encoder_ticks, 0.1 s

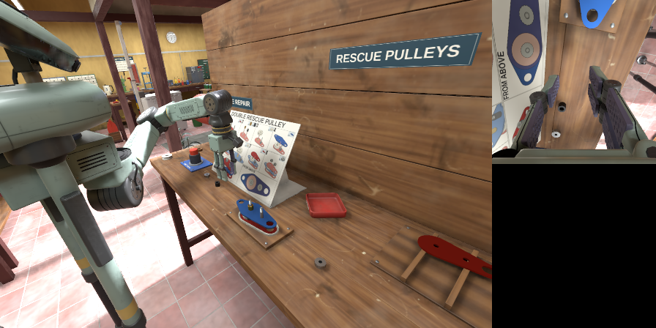R joints -42 106 64 126 62 100 7, 534 -147 114, 0 -1 -100, -99 12 0, 41. Torso joints 605. Base. Camera 29 -637 467, 71 57 -42, 59 -80 -8
1572,3250,2775,3477,2753,3191,2127,41,605,0,0,2048

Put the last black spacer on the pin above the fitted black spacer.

1479,3250,2777,3474,2755,3196,2223,41,605,0,0,2048
